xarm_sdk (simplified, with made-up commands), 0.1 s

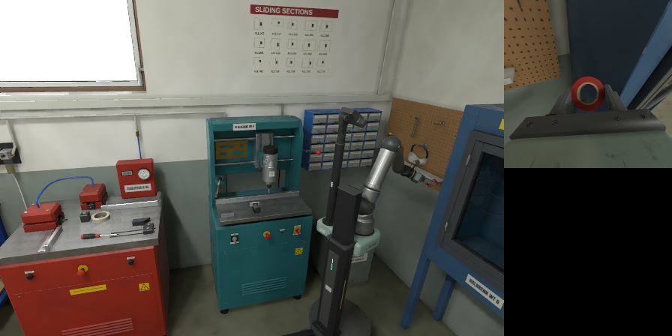R 592 -104 300, 60 -73 -33, -73 -67 16, 60. Base. Camera -1337 -821 1061, 52 76 -38, 83 -56 2
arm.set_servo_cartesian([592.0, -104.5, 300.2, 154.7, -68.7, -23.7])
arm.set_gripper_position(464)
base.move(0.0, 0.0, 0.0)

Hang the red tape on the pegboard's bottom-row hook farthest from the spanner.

arm.set_servo_cartesian([639.4, -105.0, 307.3, 156.2, -81.5, -22.4])
arm.set_gripper_position(387)
base.move(-0.1, 0.0, 0.0)
